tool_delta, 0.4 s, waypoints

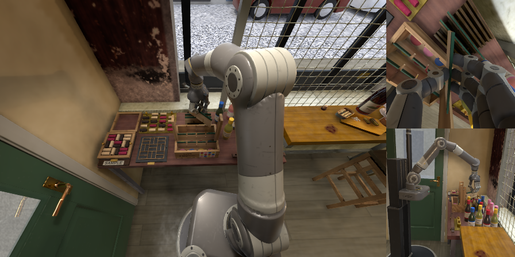R 30 606 591, 6 100 4, 69 -7 72, 0, tips 0 -12 175, 30 9 177, 0 8 178, -30 8 178. Base. Camera 1665, 0 80 60, 100 0 0

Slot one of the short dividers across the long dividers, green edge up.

R441466502499493555501t500534480i500481491m500481491r500481491 B500500500
